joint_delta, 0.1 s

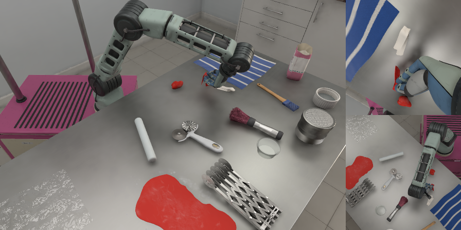R joints 39 29 22 79 6 102 31, 776 -237 70, -62 71 -34, 22 -26 -94, 0, tips 13 29 104, 18 40 105, 3 39 105, -11 38 102, -23 40 92. Camera 626 -1106 697, -1 71 -71, 100 1 0

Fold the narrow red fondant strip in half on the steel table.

R500500500500500499500500t501509498i499496499m500499499l500500500
